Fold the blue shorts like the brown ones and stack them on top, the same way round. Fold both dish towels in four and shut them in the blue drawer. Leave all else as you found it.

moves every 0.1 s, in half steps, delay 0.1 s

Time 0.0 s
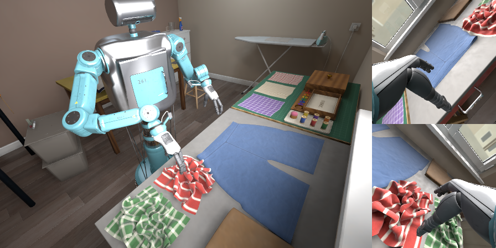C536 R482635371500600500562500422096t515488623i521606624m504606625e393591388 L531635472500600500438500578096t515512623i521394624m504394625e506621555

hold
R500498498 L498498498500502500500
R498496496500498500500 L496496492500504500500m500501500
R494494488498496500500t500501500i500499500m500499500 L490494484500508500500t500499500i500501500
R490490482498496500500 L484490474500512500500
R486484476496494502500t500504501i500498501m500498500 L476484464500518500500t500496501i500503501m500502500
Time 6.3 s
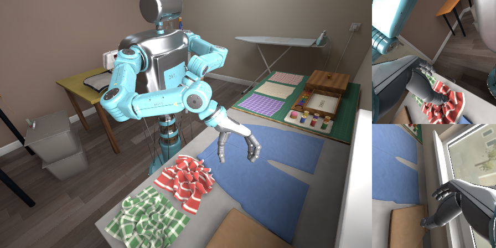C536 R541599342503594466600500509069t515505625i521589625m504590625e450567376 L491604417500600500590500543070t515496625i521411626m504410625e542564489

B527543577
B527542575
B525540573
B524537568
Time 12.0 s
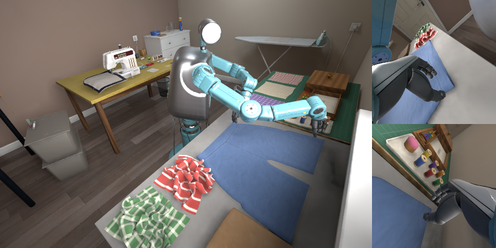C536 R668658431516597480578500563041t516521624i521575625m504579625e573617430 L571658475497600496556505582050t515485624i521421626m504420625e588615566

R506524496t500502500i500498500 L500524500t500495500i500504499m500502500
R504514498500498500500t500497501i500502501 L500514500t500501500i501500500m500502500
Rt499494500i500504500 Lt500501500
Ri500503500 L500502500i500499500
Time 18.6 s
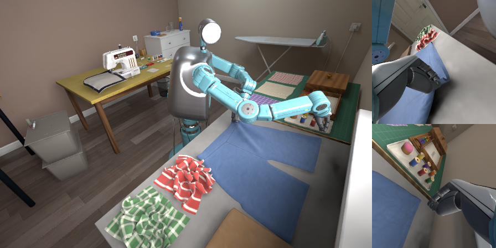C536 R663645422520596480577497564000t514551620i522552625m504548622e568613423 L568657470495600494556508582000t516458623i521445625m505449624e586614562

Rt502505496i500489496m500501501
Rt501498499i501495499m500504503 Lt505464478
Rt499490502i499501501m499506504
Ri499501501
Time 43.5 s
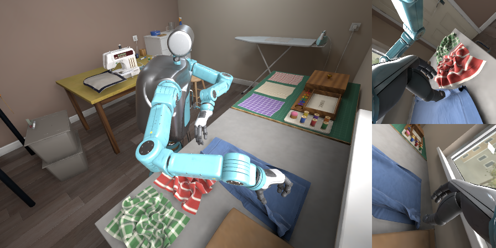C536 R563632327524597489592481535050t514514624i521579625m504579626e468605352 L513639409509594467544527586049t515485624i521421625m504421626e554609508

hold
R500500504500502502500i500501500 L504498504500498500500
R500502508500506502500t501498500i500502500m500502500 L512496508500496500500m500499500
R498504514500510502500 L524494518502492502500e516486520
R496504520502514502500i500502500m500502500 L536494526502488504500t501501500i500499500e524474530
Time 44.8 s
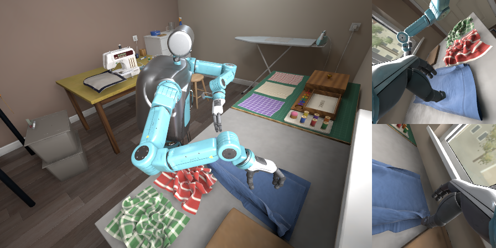C536 R560635341513598486599487499065t515507625i521587625m504587625e462612355 L536635428510596473516525595052t515487624i521419625m504419626e565601530

R498514530504528504500t500494500i500505500m500506500 L550492550502478504500
R498514530502528506500t500497500i500503500m500503500 L546492550502480506500t500501500i500499500
R498514530502528506500t500495500i500505500m500506500 L544496548504478506500
R498514530502526504500t500497500m500503500 L544496548504476506500t500501500i500499500m500499500
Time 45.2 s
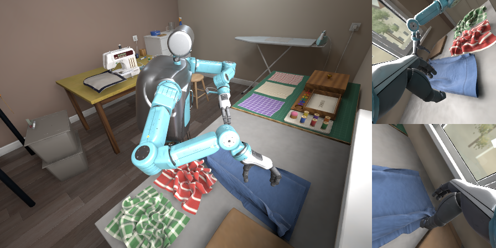C536 R559638348507599486597490478074t515502625i521591626m504592626e463611354 L546633438511596476499524597054t515487624i521419625m504419626e566601542

R498514530500524502500t500496500i500504500m500504500 L542496550504474504500
R500514530500522504500t500497500i500503500m500503500 L538498552504474504500t500501500e498492546
R502514532500520504500t500496500i500504500m500504500 L536498552504472504500e498490544
R502514532498520504500e530420486 L534498552504472506500t500501500i500499500m500499500
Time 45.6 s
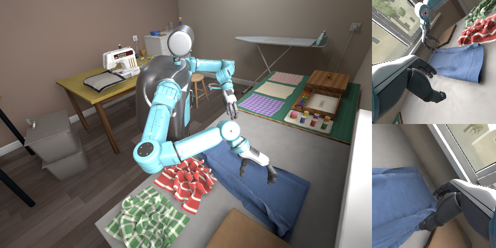C536 R559641354502599485592493460083t515498625i521596626m504596626e465606353 L555632449511597481480521596055t515488624i521418625m504418626e566600552

R500516530498522502500t500497500i500503500m500503500e540368488 L532498552504472506500
R498516526498524502500t500497500i500503500m500503500e554344500 L530498552504472504500t500501500
R498520528500522504500e566380512 L528498554504472504500
R502520530500522504500t500497500i500503500m501503500 L528498554504472506500t500501500i500499500m500499500
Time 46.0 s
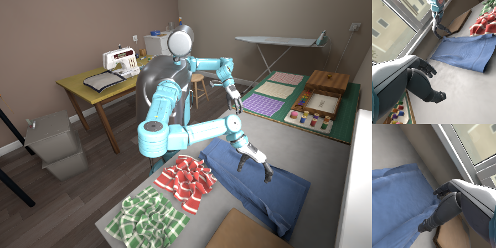C536 R558644360497599483584493446091t515494625i522600626m504599626e474581351 L562632461511598485460518590057t515489624i521417625m504417626e565599560

R502520526500522502500 L526498552504472506500
R502520522498522502500t500497499i500502499m500504499 L526498552504472504500t500501500
R502522520498522502500m500503500 L524498552504472504500
R500524518498522504500t500498499i500503499m500503500 L522500552502472506500i500499500m500499500
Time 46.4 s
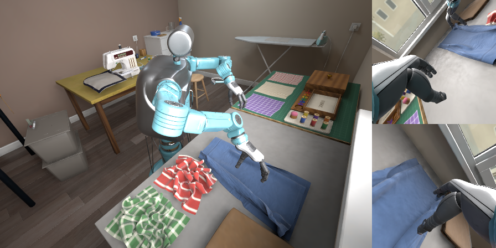C536 R558649365492598483575495434096t515491624i522602626m504603625e488569355 L568631472510599490442514580058t515490624i521417625m504416625e563598568

R498528514498520504500t500498499i500505498m500502500 L522500552502472506500
R498530510498518502500 L522500552504472504500
R496534506500514502500 L520502550504472504500
R496538502 L518502548504474504500
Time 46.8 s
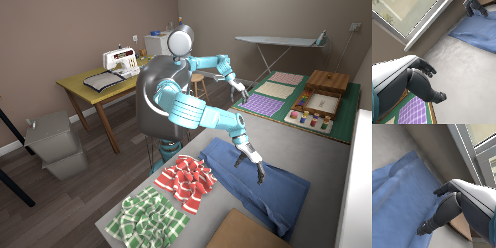C536 R558655369487598483564495423096t515489623i521602625m504606625e500567359 L572631484508599493426510566059t515490624i521416625m504416625e560598576

R496540500 L514504540502478502500e490492522
R496536500 L510504532502482500500
R498526500 L506504522502488500500
R500516500 L504504514500492502500
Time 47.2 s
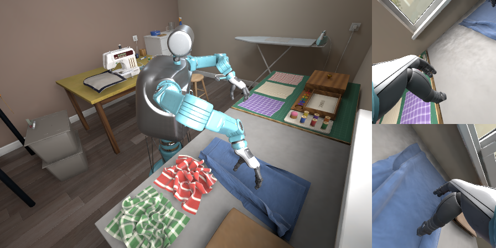C536 R557663369486598484562496421096t515488623i521601626m504606625e505570360 L575632493507600496416508553059t515490624i521416625m504416625e558597580

L502502506
R500502500
hold
hold
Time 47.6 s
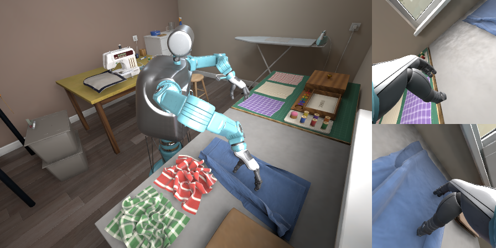C536 R557665369486598484562496422096t515488623i521601626m504606625e506571360 L576632494506600496414507550059t515490624i521416625m504416625e557597582

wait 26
R498500498
R496500494
R492500490
R488500486
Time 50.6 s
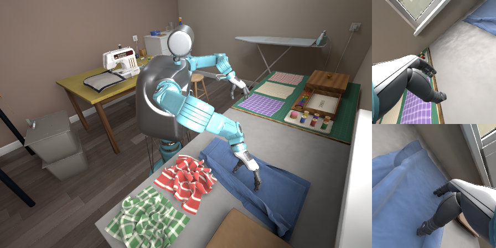C536 R557665368486598484562496422096t515488623i521602626m504606625e505571360 L576632494506600496414507550059t515490624i521416625m504416625e557597582

R484500482
R482500478
R480500476500502498500
R478502478
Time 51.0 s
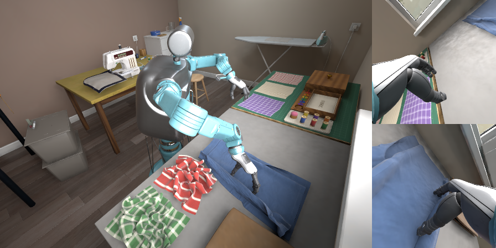C536 R553665364486598484562496421096t515488623i521602626m504606625e500572357 L576632494506600496414507550059t515490624i521416625m504416625e557597582

R478500476
R480498476
R480496476
R480492476
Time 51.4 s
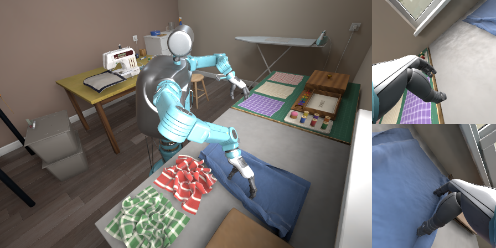C536 R549664359487598484561496421096t515488623i521602626m504606625e491575354 L576632494506600496414507550059t515490624i521416625m504416625e557597582

R480490476
R480490476
R478492476e448524494
R478494476e454520496 Le500498500
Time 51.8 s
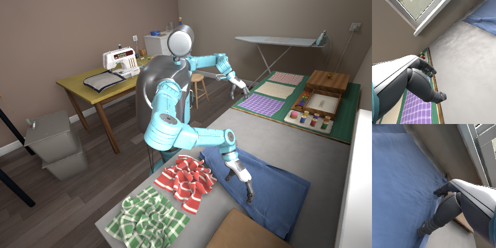C536 R544662354487598484561496421096t515488623i521602625m504606625e480579351 L576632494506600496414507550059t515490624i521416625m504416625e557597582

R478494476
R478496478
R480492478
R480490480
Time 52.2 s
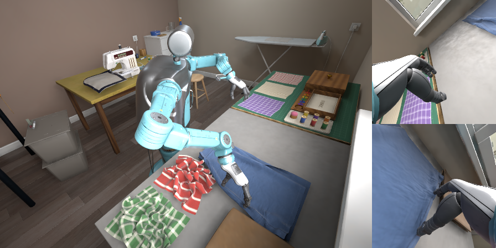C536 R540661349487598484561495421096t515488623i521602625m504606625e473578351 L576632494506600496414507550059t515490624i521416625m504416625e557597582

R482488484502498500500 L500500500
R484484486504496498500
R486478488504496498500
R486474490504496498500
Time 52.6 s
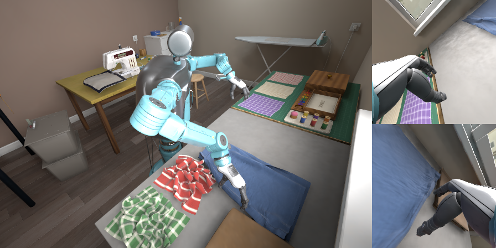C536 R536658346488598486563496422096t515488623i521602625m504606625e472567354 L576632494506600496414507550059t515490624i521416625m504416625e557597582

R486472494504496498500
R488470496504496498500
R492470496504496498500
R494476498504496498500
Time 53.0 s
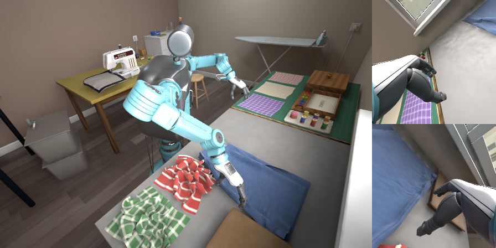C536 R534652345490599488565498424096t515488623i521602625m504606625e469557358 L576632495506600496414507550059t515490624i521416625m504416625e557597582

R496484500
R498490500
hold
R500498500
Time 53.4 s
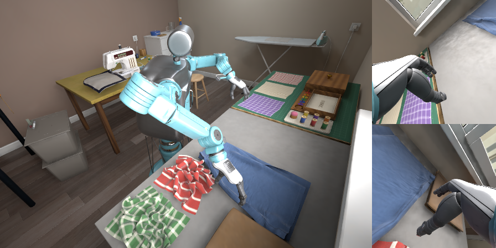C536 R533649344491599489566498425096t515488623i521602625m504606625e468552361 L576632495506600496414507550059t515490624i521416625m504416625e557597582

hold
hold
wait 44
R504498506500496500500
R510494514500494498500t500501501i500501500m500499500
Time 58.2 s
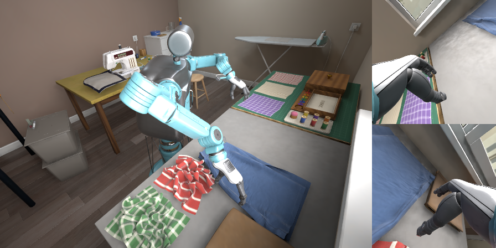C536 R533649345491599489566498425096t515488623i521604625m504606625e467552361 L576632494506600496414507550059t515490624i521416625m504416625e557597582

R518488526502492498500
R524482538502488498500t500503501i500499500m500497500
R532478552502482496500e510490506
R538474564504480496500t500504501i500497501m500497500
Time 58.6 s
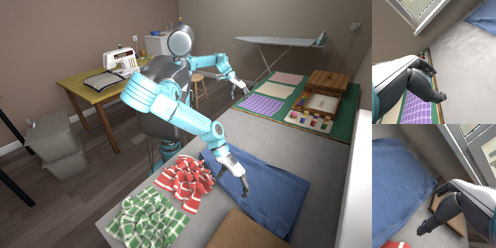C536 R537646351493599490572498431096t515490624i521603625m504604625e468552361 L576632494506600496414507550059t515490624i521416625m504416625e557597582

R540474570504478496500t500506501i500497501m500499500
R540474574504476494500t500504500i500496500m500497500
R538476576504476494500t500505501i500497500m500498500
R538478576504478494500t500513502i500492501m500494500e524500498
